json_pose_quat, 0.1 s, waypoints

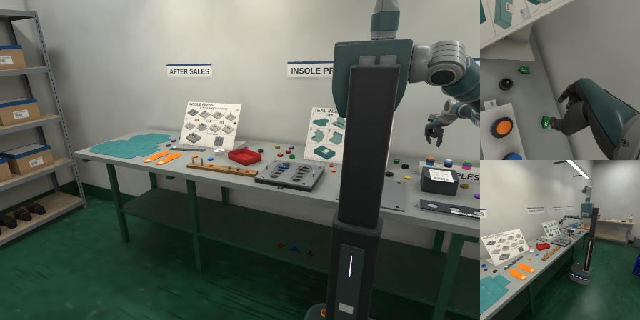R 656 -241 131, 13 -16 -98, 78 62 0, 21, tips 16 21 124, 15 72 125, 7 43 74, -10 40 66, -21 39 60. Base. Camera -984 -78 603, 82 45 -35, 47 -88 -4
{"arm": {"position": [0.656, -0.241, 0.131], "rotation": [0.092, 0.433, 0.895, -0.046], "gripper": 0.021, "thumb": [0.016, 0.021, 0.124], "index": [0.015, 0.072, 0.125], "middle": [0.007, 0.043, 0.074], "ring": [-0.010, 0.040, 0.066], "little": [-0.021, 0.039, 0.060]}, "base": [0.000, 0.000, 0.000]}

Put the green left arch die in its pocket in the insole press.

{"arm": {"position": [0.672, -0.209, 0.123], "rotation": [0.113, 0.378, 0.918, -0.048], "middle": [0.007, 0.044, 0.074], "little": [-0.021, 0.039, 0.059]}, "base": [0.000, 0.001, 0.001]}
